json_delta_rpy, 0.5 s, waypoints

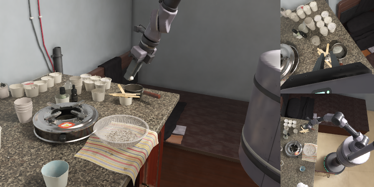R 650 215 120, 40 27 -88, 52 -85 -2, 23. Camera -294 608 470, 83 -39 -39, -41 -91 4

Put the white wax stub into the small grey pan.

{"arm": {"position": {"x": 37.1, "y": -42.0, "z": -30.2}, "rotation": {"roll": -2.3, "pitch": 1.7, "yaw": -4.7}, "grip": 0.00}}
